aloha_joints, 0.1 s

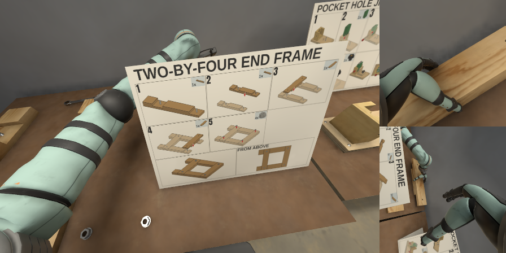R joints 108 81 -36 87 138 -106 16, 545 -266 360, 34 -2 -94, 54 82 18, 81, tips 13 -10 103, 18 89 104, 3 90 105. L joints 92 30 -45 54 68 -81 86, 771 82 42, 9 -31 -95, -95 -30 0, 81, tips 13 2 105, 17 -95 99, 3 -95 102. Torso joints 138. Base. Camera 222 16 375, 58 16 -80, 19 -98 -5
[1.605, 0.519, -0.788, 0.945, 1.191, -1.422, 1.507, 1.00, 0.013, 0.002, 0.105, 0.017, -0.095, 0.099, 0.003, -0.095, 0.102, 1.893, 1.408, -0.625, 1.519, 2.414, -1.849, 0.272, 1.00, 0.013, -0.010, 0.103, 0.018, 0.089, 0.104, 0.003, 0.090, 0.105, 0.138, 0.000, 0.000, 0.000]

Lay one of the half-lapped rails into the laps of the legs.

[1.636, 0.553, -0.776, 0.998, 1.242, -1.501, 1.545, 0.86, 0.014, -0.031, 0.105, 0.017, -0.075, 0.104, 0.004, -0.080, 0.104, 1.892, 1.410, -0.624, 1.523, 2.415, -1.847, 0.273, 1.00, 0.013, -0.010, 0.103, 0.018, 0.089, 0.104, 0.003, 0.090, 0.105, 0.138, 0.000, 0.000, 0.000]
